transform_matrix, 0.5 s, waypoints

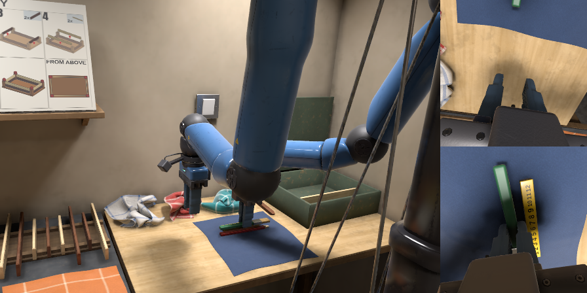R 455 15 35, 0 0 -100, 100 -4 0, 13. L 446 198 117, 0 0 -100, -100 4 0, 30. Base. Camera -424 577 549, 85 -45 -26, -45 -89 5
right matrix: 0.037 0.999 0.005 0.455 0.999 -0.037 -0.002 0.015 -0.001 0.005 -1.000 0.035; gripper: 0.013
left matrix: -0.036 -0.999 -0.001 0.446 -0.999 0.036 0.003 0.198 -0.003 0.001 -1.000 0.117; gripper: 0.030
base: 0.000 0.000 0.000

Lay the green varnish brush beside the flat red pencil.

right matrix: 0.040 0.999 -0.001 0.454 0.999 -0.040 0.004 0.015 0.004 -0.001 -1.000 0.027; gripper: 0.000
left matrix: -0.042 -0.999 0.000 0.446 -0.999 0.042 -0.004 0.198 0.004 0.000 -1.000 0.117
